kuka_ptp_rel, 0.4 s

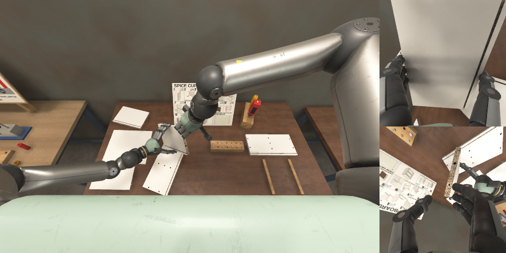R joints 99 20 -104 123 -68 -18 58, 450 9 342, 29 20 -94, -68 73 -5, 40, tips 0 -30 145, 23 27 146, 0 28 147, -23 28 147. L joints 34 56 -98 102 28 6 87, 478 105 181, 62 -74 -28, -63 -24 -74, 126, tips 0 83 141, 23 -79 144, 0 -79 143, -23 -79 144. Torso joints 922. Base. Head 0 57. Camera 125 2 855, 54 0 -84, 0 -100 0

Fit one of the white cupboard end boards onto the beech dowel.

R: PTP_REL {A1 -1.28, A2 -6.61, A3 1.23, A4 -3.32, A5 0.69, A6 -1.59, A7 6.14}
R: GRIP(40.1)
L: PTP_REL {A1 -7.71, A2 -3.06, A3 6.77, A4 -9.20, A5 8.71, A6 14.91, A7 24.29}
SET_torso({t1 -2.8})
